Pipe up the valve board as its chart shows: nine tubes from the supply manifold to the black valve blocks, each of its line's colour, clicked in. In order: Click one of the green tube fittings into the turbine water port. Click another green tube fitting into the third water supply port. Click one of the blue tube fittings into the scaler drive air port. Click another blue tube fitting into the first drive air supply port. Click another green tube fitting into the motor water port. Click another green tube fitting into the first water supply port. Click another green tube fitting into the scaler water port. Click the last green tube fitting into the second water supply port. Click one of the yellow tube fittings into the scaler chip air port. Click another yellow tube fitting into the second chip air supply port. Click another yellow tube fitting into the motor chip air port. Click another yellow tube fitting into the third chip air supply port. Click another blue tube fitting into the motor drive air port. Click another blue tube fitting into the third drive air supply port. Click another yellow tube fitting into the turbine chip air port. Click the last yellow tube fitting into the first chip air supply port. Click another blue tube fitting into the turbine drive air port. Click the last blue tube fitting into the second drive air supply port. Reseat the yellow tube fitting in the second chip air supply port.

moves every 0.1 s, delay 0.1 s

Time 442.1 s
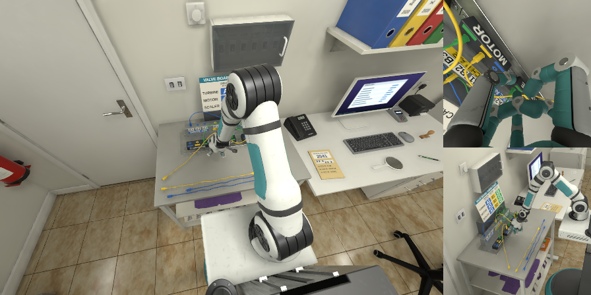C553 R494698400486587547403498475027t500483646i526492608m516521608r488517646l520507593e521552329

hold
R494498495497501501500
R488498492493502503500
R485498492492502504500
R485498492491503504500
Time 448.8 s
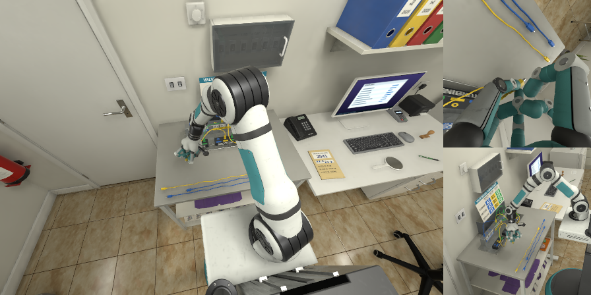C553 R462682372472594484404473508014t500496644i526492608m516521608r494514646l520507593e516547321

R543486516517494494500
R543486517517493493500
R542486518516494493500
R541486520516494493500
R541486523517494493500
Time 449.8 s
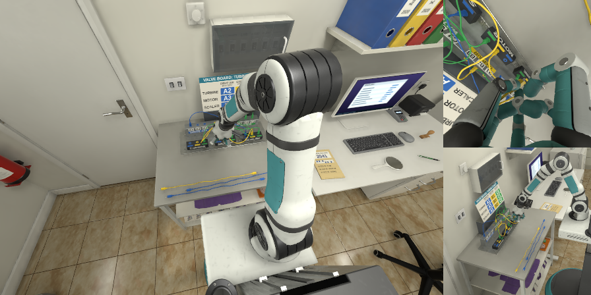C553 R503668398488592538403497476014t500496644i526492608m516521608r494514646l520507593e532536308

R520491547517493496500
R515495550516493497500
R512501551514492498500
R511506551513492499500
R510513550512492500500
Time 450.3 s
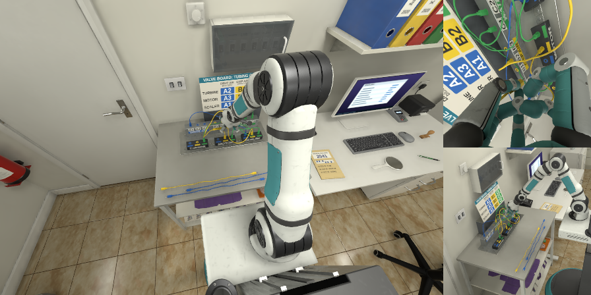C553 R511665424486578561407512464014t500496644i526492608m516521608r494514646l520507593e534541318

R508520547510492500500
R505527540508493501500
R503531532506494501500
R501530523505495501500
R500528516503495501500
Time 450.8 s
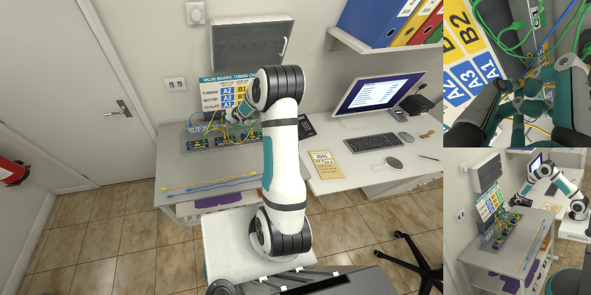C554 R513677447476567570413518453014t500496644i526492608m516521608r494514646l520507593e536557338

R499523511502497501500
R499517507501499501500
R500509503
hold
hold
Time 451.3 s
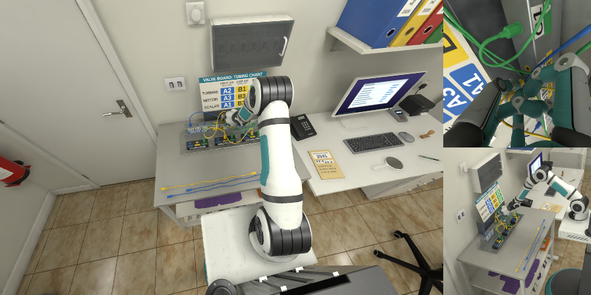C554 R512688453472565571415518450014t500496644i526492608m516521608r494514646l520507593e536567346

R500499499
R500500500
R502502501
R503505502501500500500
R502506502
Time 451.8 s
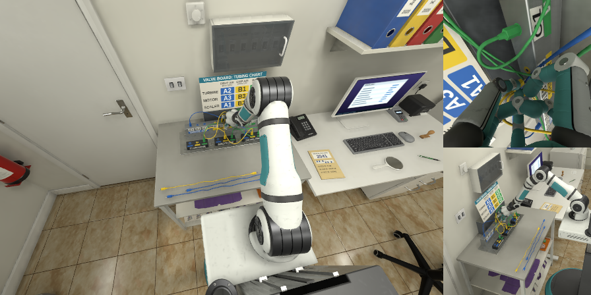C554 R513689454472564571416519450014t500496644i526492608m516521608r494514646l520507593e537569347

R502505500
R505503499
R508501499
R507499500
R504499500
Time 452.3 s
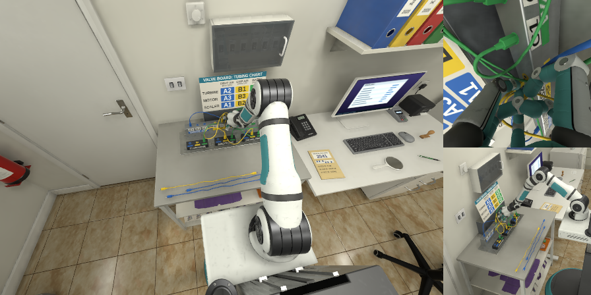C554 R515691455472564571415519450014t500496644i526492608m516521608r494514646l520507593e538570348

R502502499
R501503499
R500502499
R500501499
hold
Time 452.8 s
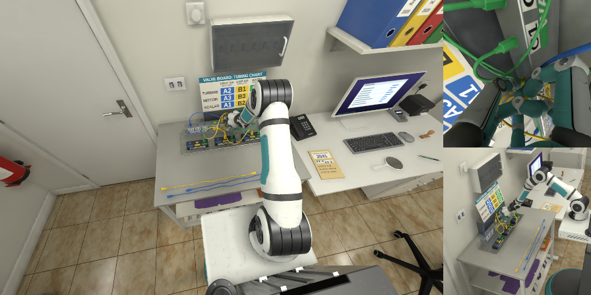C553 R515692455472564571415519450014t500496644i526492608m516521608r494514646l520507593e538571348

hold
R499503498500504499500
R498505498501508499500
R497506497501510498500
R498508497500509497500
R499508498500501497500
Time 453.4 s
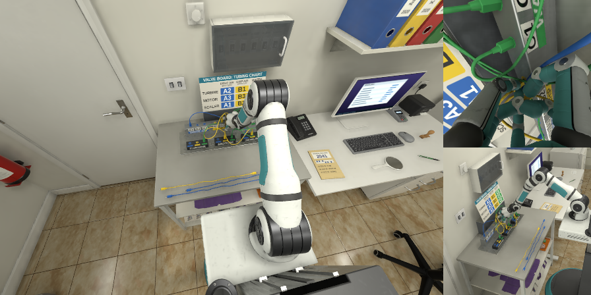C553 R515693455482563575411521460014t500496644i526492608m516521608r494514646l520507593e534571348

R501508498500492498500
R503508499499487498500
R503507499499486498500
R503507499499486499500
R502508499499488499500t500500499
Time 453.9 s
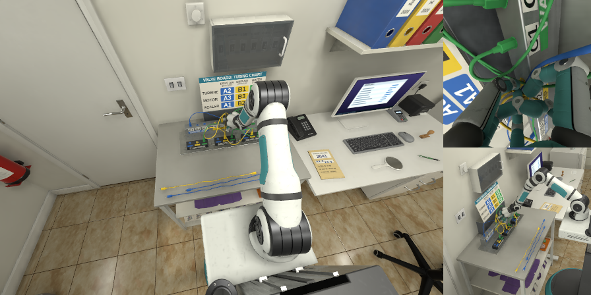C553 R515694455471563572420525446014t500496645i526492608m516521608r492512646l520507593e539573350

R500508498499497499500t500503496
R498507497499508499500t500504495
R497505498500513499500t500509493
R498505498499513499500t500515489
R499505498499508499500t500521485
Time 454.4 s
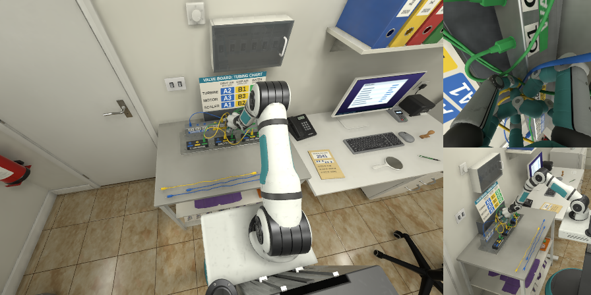C553 R515695455476563574417526451016t500491645i526492608m516521608r490507644l520507593e535573349

hold
hold
hold
R500505498498506500500
R499506498498510500500t500504499
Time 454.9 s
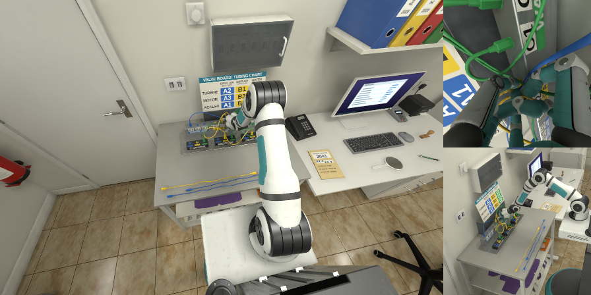C553 R515695455480563575415527455015t500493645i526492608m516521608r490509645l520507593e534572349

R500506498499503500500t500509496
R502506498499492499500t500514493
R504505500499487499500t500521487
R503505500499487500500t500525482
R502505500499487500500
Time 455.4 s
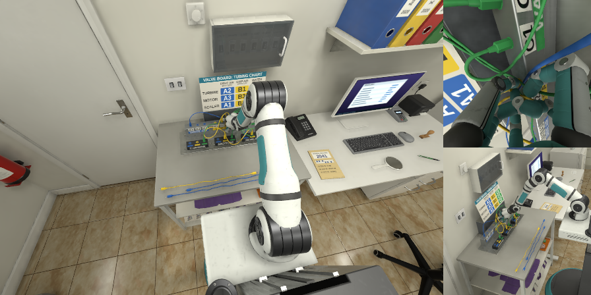C553 R515695455476563574418527450015t500494646i526492608m516521608r489509645l520507593e537573350

R502505499499488500500
R500505498498497500500
R498505498498507500500
R496505497499512500500
R496506497499513499500
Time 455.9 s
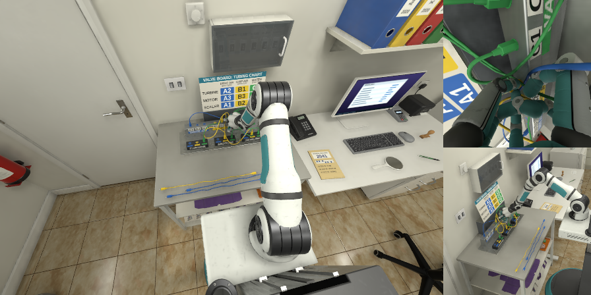C553 R515695455471563572421526445015t500495646i526492608m516521608r489510646l520507593e538573350

R497506497499508499500
hold
hold
R500504498498500501500
R501502498497500502500
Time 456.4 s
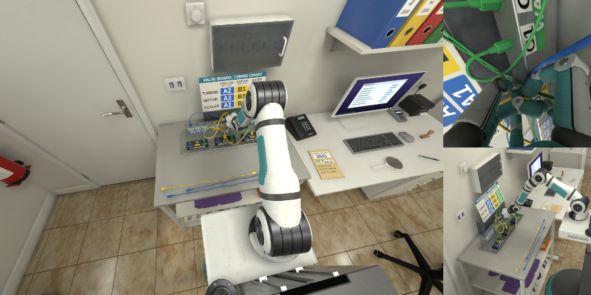C553 R515695455480563575415527455015t500495646i526492608m516521608r490511645l520507593e535572349

hold
R500502498499500501500
hold
hold
Rt500490505r500499498
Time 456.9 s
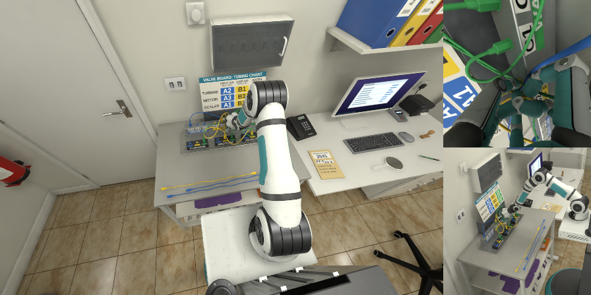C553 R515694455478563574414524455015t500495646i526492608m516521608r490511646l520507593e535572349

Rt500484503r495507500
hold
Rt500484502r496508500
Rt500492500r498504501
Rt500501498r501501501
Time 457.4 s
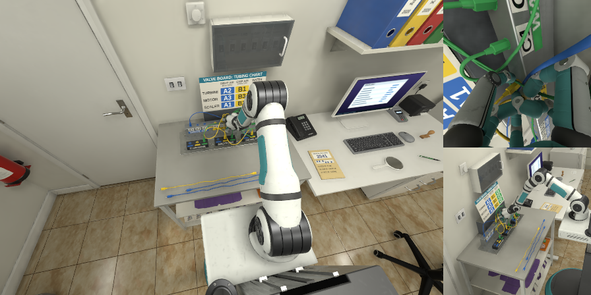C554 R515695454478564574414524454031t500478649i526492608m516521608r486517645l520507593e535572349

Rt500506497
Rt500506497r502499501
hold
hold
R502497500500501505500t500501500
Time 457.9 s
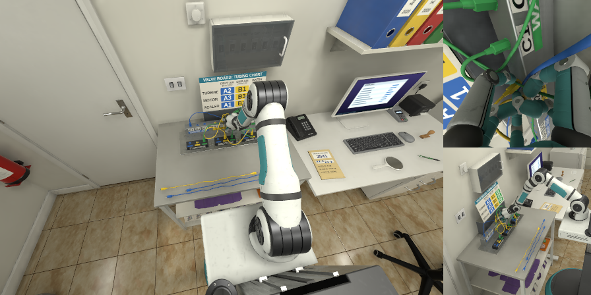C554 R515695454478564574414524454027t500483645i526492608m516521608r487516646l520507593e535572349

R503494500501502510500
R503494500502503512500
R503494500502502511500
R502496500501501507500r500500501
hold
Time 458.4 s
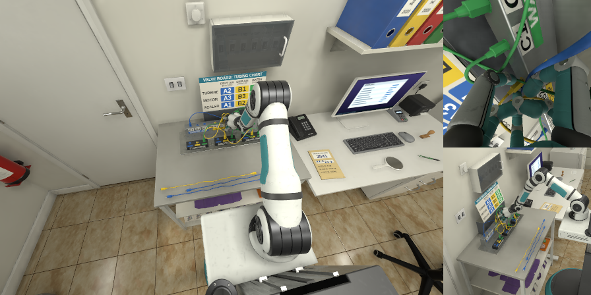C554 R516693455471558576410509458026t500484645i526492608m516521608r488517646l520507593e539573349

Rr499500502
Rr499500501
Rr499500500
Rt500513499r507489496
Rr509488494
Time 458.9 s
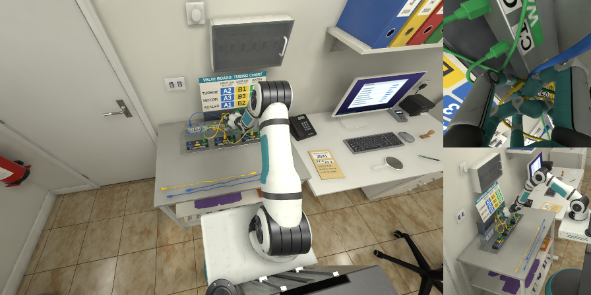C554 R516693455470558576410509458026t500484645i526492608m516521608r488517647l520507593e539573349

Rt500510499r509488493
Rt500511495r510485490
Rt500518488
Rt500519487r509485490
Rt500520486
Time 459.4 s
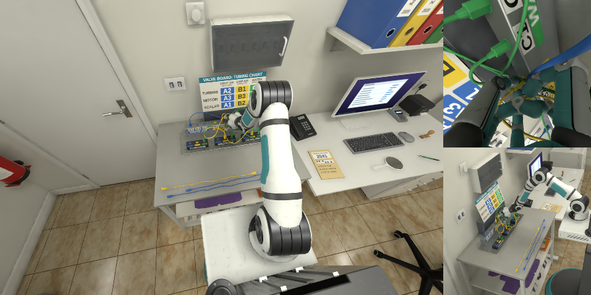C553 R516692455470558576410509458018t500491647i526492608m516521608r492514646l520507593e539573349

Rt500521485
Rt500522484
hold
hold
R501498498
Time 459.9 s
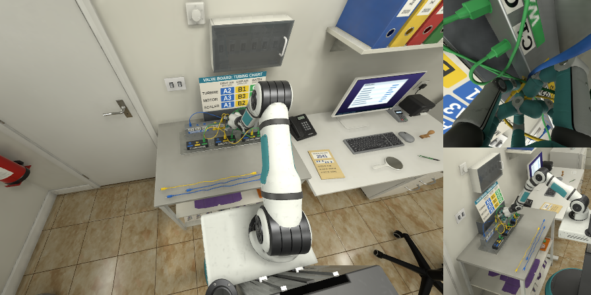C553 R516693455470558576410509458017t500499643i526492608m516521608r492519648l520507593e539573349

R501496498
R501492499
R499490498
R493491496
R488492495
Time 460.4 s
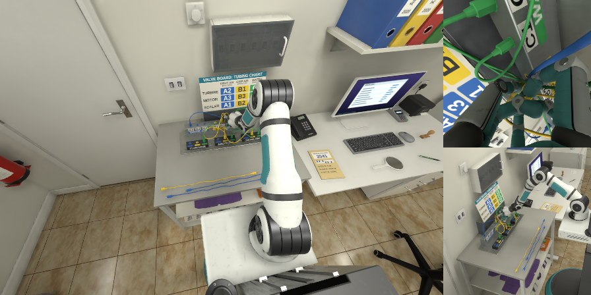C554 R515690454470558576410509458017t500501642i526492608m516521608r490520649l520507593e538570347

R491494496
hold
hold
hold
R504501501499502504500
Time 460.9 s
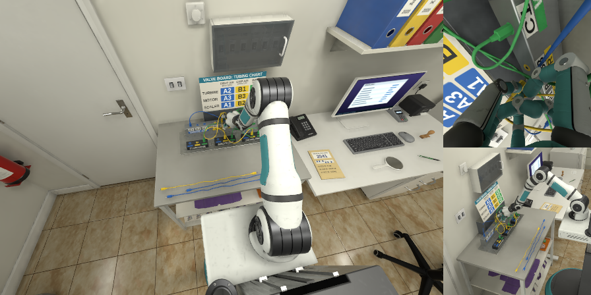C554 R512688453470558576410509458017t500501642i526492608m516521608r490520649l520507593e537569347

R507503502498505508500
R508503503498507510500
R508502503499507509500
R506503502500504506500
R504503501500501502500
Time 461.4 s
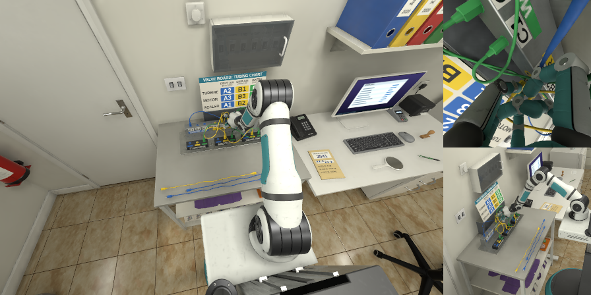C554 R516690455469556577406494467018t500501642i526492608m516521608r490520649l520507593e539572349

R503503500
R501503500
R500504499
R500504499
hold
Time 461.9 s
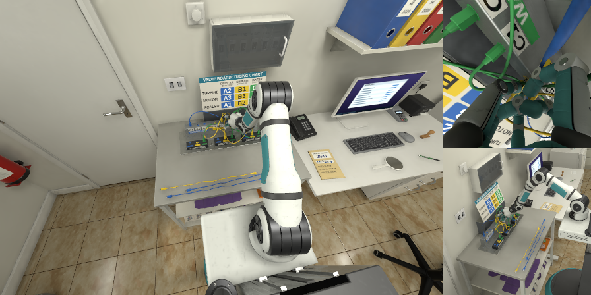C554 R516692455469556577406494467018t500501641i526492608m516521608r490520649l520507593e539573349

hold
hold
R499504498500505499500
R498506497500509499500
R497508495500510498500
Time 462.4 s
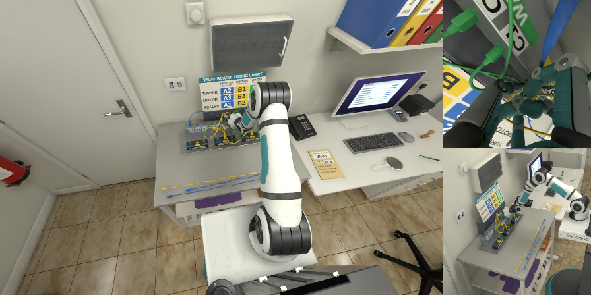C553 R516693456473555579404495471018t500501641i526491608m516521608r489520649l520507593e538573350

R497510495500509497500
R499510496499501497500
R500510498499491497500
R502509499499487498500
R502506499499487498500
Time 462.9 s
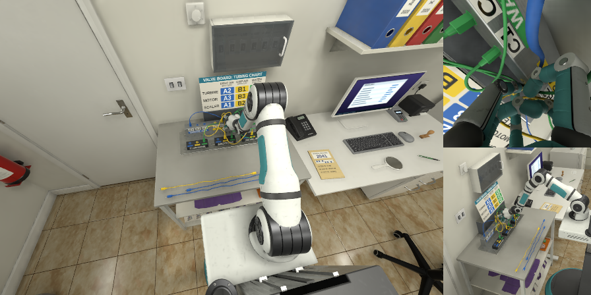C553 R516695455475555580404499471019t500502641i526492608m516521608r482516649l520507593e536574350

R502504499500486499500
R502502499500488499500
R501501498500498499500
R499499498501508500500
R498500498501512499500t500474518r510494493
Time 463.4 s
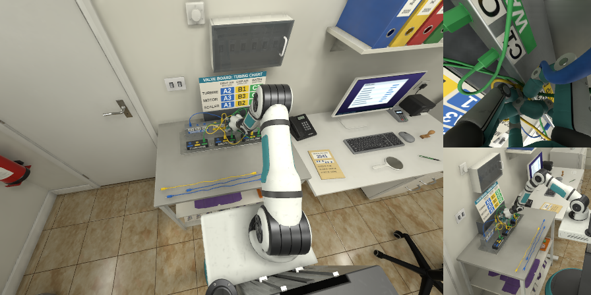C554 R516696455467555577408501460017t500516629i526492608m516521608r494501641l521507592e539576351

R498502498500513499500t500472519r507495494
R499502498t500470520
R500502498500503500500t500473516
Rt500486510
Rt500492506
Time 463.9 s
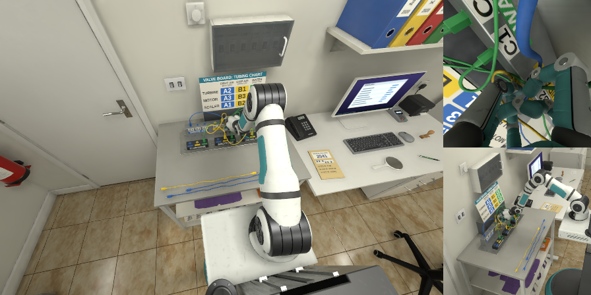C553 R516697455477555580404501471012t500496643i526491608m516521608r489495639l520507593e536576351

Rt500501500
hold
R501499499500500500500
hold
Rt500498501
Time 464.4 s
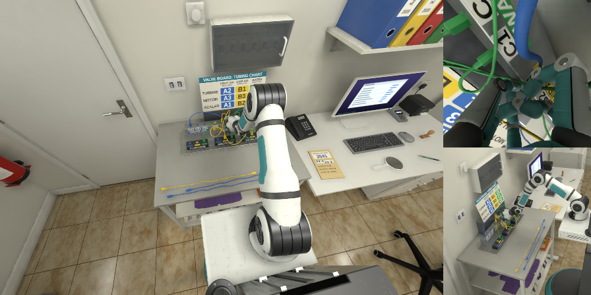C554 R516697455477555580404502471011t500498643i526491608m516521608r489496639l520507593e536575350

R500499499
hold
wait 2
R501498499
R501496496
R500493492
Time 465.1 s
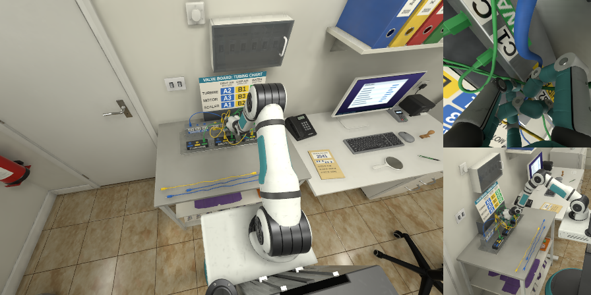C554 R516696454477555580404502471011t500498643i526491608m516521608r489496639l520507593e536575350

R500491491
R500491491
R500491492
R500492492
R500495495
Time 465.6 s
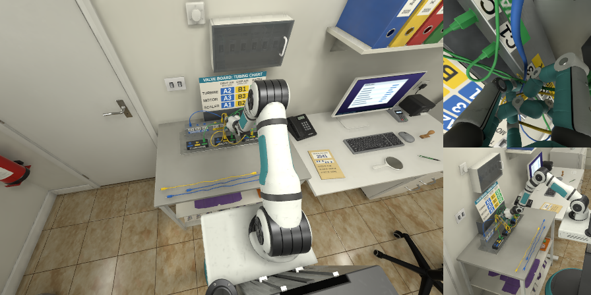C554 R516693450477555580404502471011t500498643i526491608m516521608r489496639l520507593e536571348

hold
hold
R501499499
hold
hold
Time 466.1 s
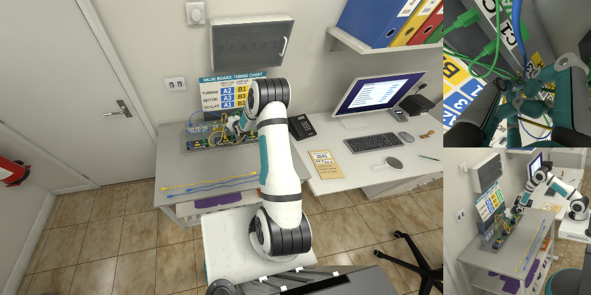C554 R515692449477555580404502471011t500498643i526491608m516521608r489496639l520507593e536569347

Rt500492503r504513507
Rt500485503r500518507
R501499499
Rt500491501r499514504
Rt500498500
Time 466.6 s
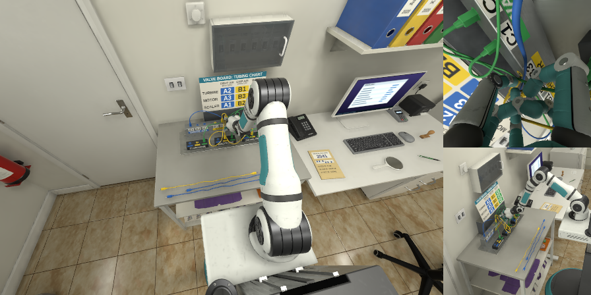C554 R515692449477555580404502471020t500486645i526491608m516521608r490510645l520507593e536569347

hold
hold
Rt500499500r499501500
hold
hold
